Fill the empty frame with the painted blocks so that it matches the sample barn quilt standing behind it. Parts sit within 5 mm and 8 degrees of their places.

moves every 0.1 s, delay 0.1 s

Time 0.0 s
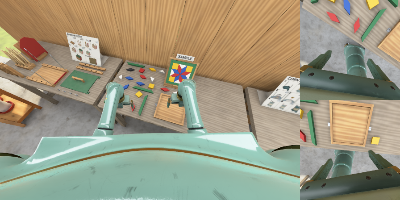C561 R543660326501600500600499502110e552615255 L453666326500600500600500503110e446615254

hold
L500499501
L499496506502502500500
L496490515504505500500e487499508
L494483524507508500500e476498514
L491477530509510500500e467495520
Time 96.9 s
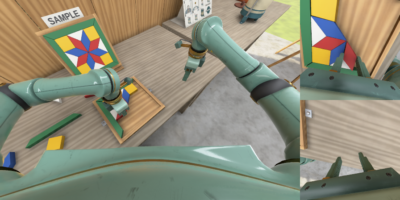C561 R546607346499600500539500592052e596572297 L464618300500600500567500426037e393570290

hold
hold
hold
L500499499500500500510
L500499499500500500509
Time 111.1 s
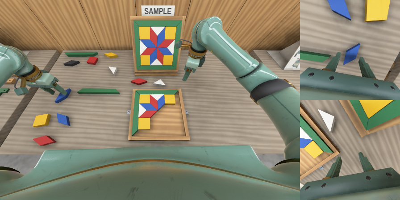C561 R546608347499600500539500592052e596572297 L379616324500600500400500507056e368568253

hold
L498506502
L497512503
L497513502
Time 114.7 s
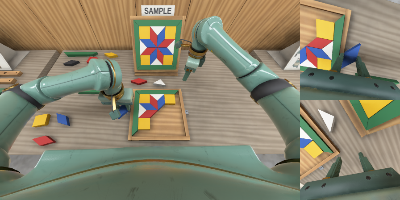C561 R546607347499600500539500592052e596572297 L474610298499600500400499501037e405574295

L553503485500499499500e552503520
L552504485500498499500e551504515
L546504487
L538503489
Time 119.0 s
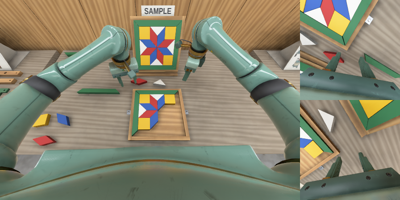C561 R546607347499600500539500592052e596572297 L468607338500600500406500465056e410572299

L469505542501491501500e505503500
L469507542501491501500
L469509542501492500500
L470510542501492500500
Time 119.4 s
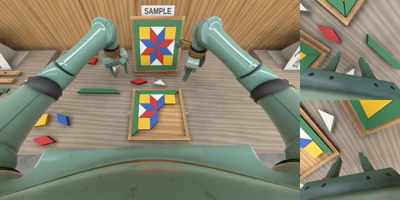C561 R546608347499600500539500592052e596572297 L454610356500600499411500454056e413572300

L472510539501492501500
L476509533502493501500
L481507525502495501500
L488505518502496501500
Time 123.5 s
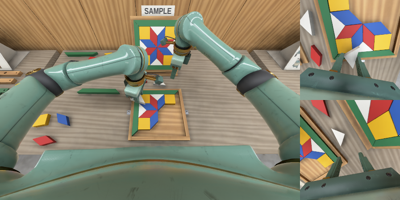C561 R524605348500600500539500592052e580569306 L489609309499600501474501404037e418568304

R444505504e449503510 L535504453499485499500
R444509505500501501500e447506505 L534505454500486500500
R445514504e447506501 L530505459500488500500
R448516504e448504497 L526504465500490499500
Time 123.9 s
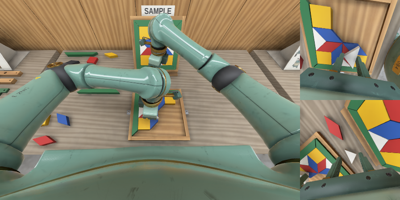C561 R501608350500600499540501592052e558570309 L503611290499600501493501400037e434565307

R453517503 L518503475499492499500
R461516502 L512502484499495500500
R473513502 L506501492
R484508502
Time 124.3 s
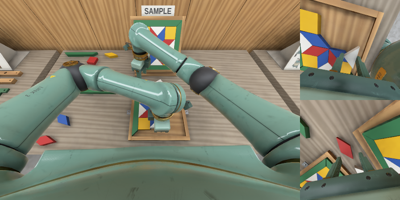C561 R485615352500600499540500592052e541570306 L508612283499600500501500400037e441565308

R492504501 L500499499500500499500
L500499500
hold
hold
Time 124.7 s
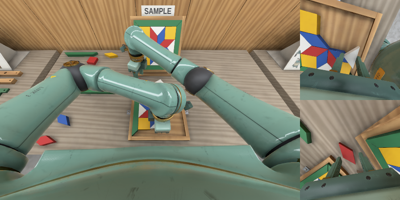C561 R483616352500600500540500592052e539569306 L508612283500600500501500400037e441565307

hold
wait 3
R499499500
hold
hold
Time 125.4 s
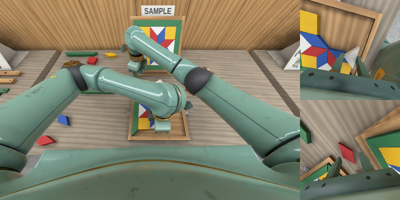C561 R483616352500600500540500592052e539569306 L508612283500600500501500400037e441565307

hold
R498506496 L501502499
R496513493 L502504498
R497514494 L501507498
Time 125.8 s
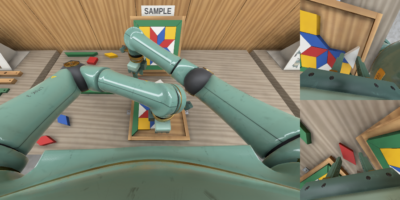C561 R482619351500600500540500592052e539571305 L509613283500600500501500400037e441566307

R499511498 L500509499e500511496
R500506499 L499510500e498512495
R500503499 L499509500
L499506501
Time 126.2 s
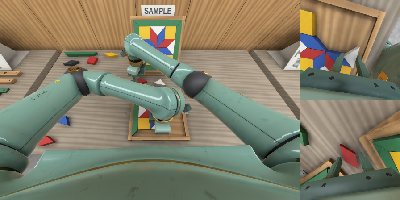C561 R482622350499600500540500592052e539572304 L508617283500600500501500400037e441570305

hold
L500501500
L500500500
hold
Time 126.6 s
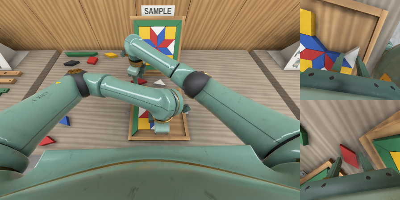C561 R482622350499600500540500592052e539572304 L508618283500600500501500400037e440571305

hold
R500500500499500500460 L500500500500500500510
R500500500499500500460
R500499500500500500460
R500499499501500500490 L500499499
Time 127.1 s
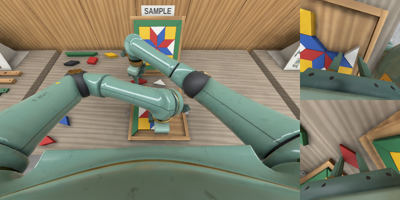C561 R482622350499600499540501592037e538572304 L508618283500600500501500400047e440571305

R500493499500500500490 L500493499
R500482500500500500490 L500484499
R506475499500499500500 L493481503500500500509
R517477496500497500500 L482486511500499500500
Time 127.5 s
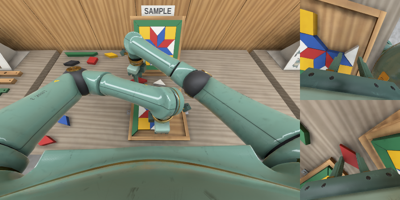C561 R482617350499600500539500592037e540570306 L508614283500600500501500400047e440566307

R529482490500494500500 L469491519500498500500e464495501
R541487484500492500500 L458493524500497501500e452497496
R548491477499491499500 L451493525500496501500e445495492
R548493471499490499500 L447493524500496501500e441494487
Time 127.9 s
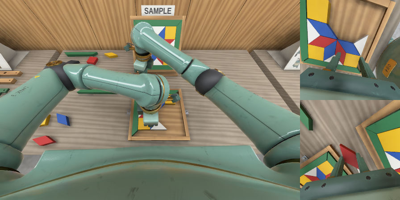C561 R495611345498600501531499595037e559574307 L494610291500600500505500400056e421564306

R543498464499490499500 L445494522500497500500e441495481
R538500458499490499500 L444495519500497501500e443495476
R532502453498489499500 L443496515500497501500e446495470
R525504449498489499500 L442497511500497501500e447495465
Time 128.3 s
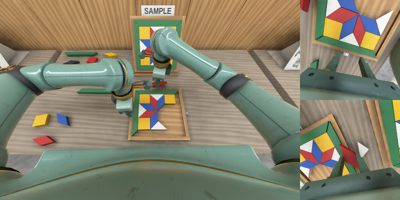C561 R512609330499600501517499598037e579576302 L471607300500600500510500400056e397562296

R517506450499491499500 L441498507500497501500e449494460
R511507454499492499500 L441499503500496501500e452494455
R506506464499493499500 L441500497500496501500e456490450
R503505475 L441502492500496501500
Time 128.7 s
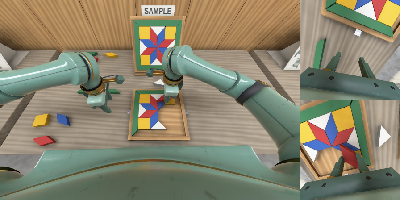C561 R519612311499600501504499600037e588578298 L447607303500600500515500401056e376559277

R501503486499498500500 L442502488500497500500
R500501494499499500500 L444503484500497500500
L446504479500496501500
L447505475500496501500
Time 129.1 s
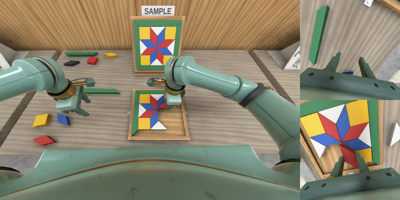C561 R519613306499600500501500600037e589578298 L423608297500600500519500402056e363550251

L449505472500497500500
L451506469500497500500
L453508466500497500500
L455509463500496500500e510460452
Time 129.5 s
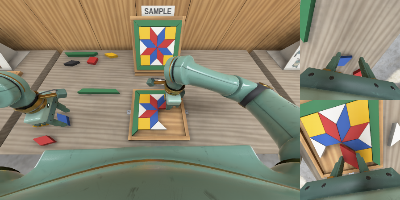C561 R519613306499600499502501600037e589578298 L401611285500600500524500403056e361530228

L460508464500496500500e512469458
L466507467500497500500e513476467
L475506474e510483477
L483505482499499501500e506491485
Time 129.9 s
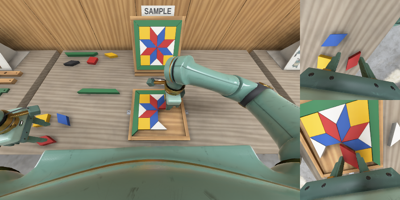C561 R519613306499600500502500600037e589578298 L385614271500600500528500404056e366519213

L491502490e503495491
Le501498496
L500500499
L500500500
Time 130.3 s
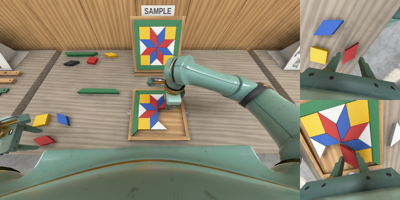C561 R519613306499600500502500600037e589578298 L382615267500600500529500404056e366518211

hold
hold
hold
R502502498 L499507500
R504505497500501500500 L499513500
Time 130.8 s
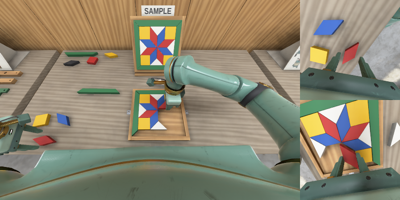C561 R519613306499600500501500600037e589578297 L382616267499600500529500404056e366519211

R503508498 L499514499
R501509499 L499510499
R499509501 L500506500
R499508502 L501503500
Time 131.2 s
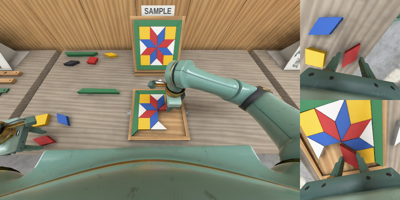C561 R520617306500600499502501600037e589581295 L381621267499600500529500404056e365521214

R499506502
R499503501
hold
R500500500
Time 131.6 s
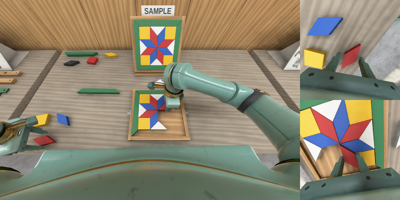C561 R519619307500600500502500600037e589583294 L381621267499600500529500404056e365521214

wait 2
R500500500500500500510 L500500499500500500460
R500500500500500500509 L500500499500500500460
L500500500500500500460
L500499500500500500490
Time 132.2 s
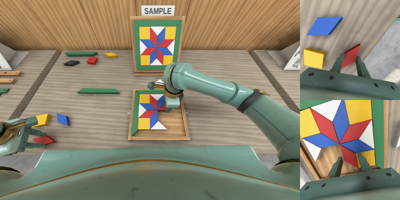C561 R519619307500600500502500600046e589583294 L381621267499600500529500404037e365521214

L500499500500500500490
R500492499 L500491499500500500490
R500482500500500500518e500487510 L500480500
R499479509500501500500e498485512 L506476506500501500500
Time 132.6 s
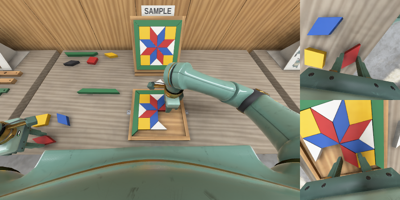C561 R519617306500600500502500600047e589580296 L381619267499600499529500404037e366519212

R497484521500503500500e494488511 L514480515500504499500
R494490537500505500500e488491510 L524486526500507499500
R492493548500507500500e483494511 L533491534500510500500
R491498553500508500500e480493512 L539494537500511500500
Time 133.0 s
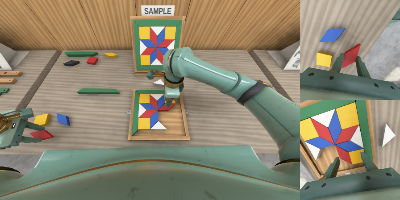C561 R518611318500600499508501600064e584576301 L388611275500600500522500402037e363523219

R491504555500508500500e478495511 L542495537501512500500
R492509551501507501500 L544495535501512500500
R493513542501506501500 L546496533501512500500
R495512530501505501500 L548497530500511500500
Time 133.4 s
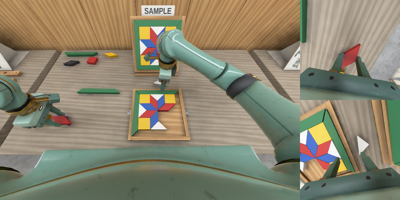C561 R514613339500600499518501598064e574575304 L406609290500600500505500400037e360541240

R497509520 L549497528500511500500
R499505510502501500500 L551498524500512500500
L552498520501512500500e527528557
R500500500 L554498516501512500500
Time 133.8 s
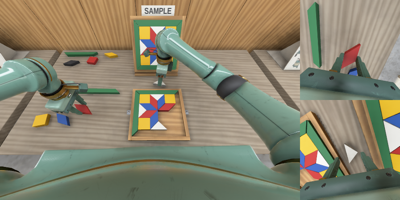C561 R513616347500600499522501598064e571577304 L427608301500600499488499401037e369558264

L555498513500512500500
L556500509500512500500
L556500505500512499500
L556500501501512499500
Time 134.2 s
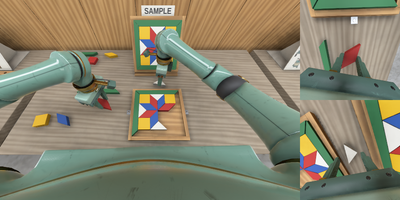C561 R513616347500600500522500598064e571577304 L450608306499600499471499404037e385564286

L556501497501511499500e547509534
L556502493500511499500e549509530
L555502489500512499500e551508526
L554502486500512499500e552507522
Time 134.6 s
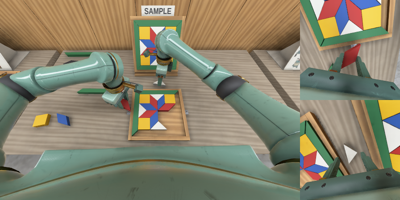C561 R513616347499600500522500598064e570577304 L474609305499600500455499410037e406567300

L554503484500511499500e553506517
L553503481500511499500e554506512
L552503478500512499500e553507507
L546504478500511499500e549507503
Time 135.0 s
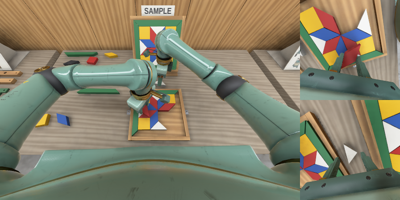C561 R513616347500600500522500598064e570577304 L496610298499600500441499419037e429569306

L540504479500509499500e542507499
L529503484500507499500
L519502489500505499500
L509501494
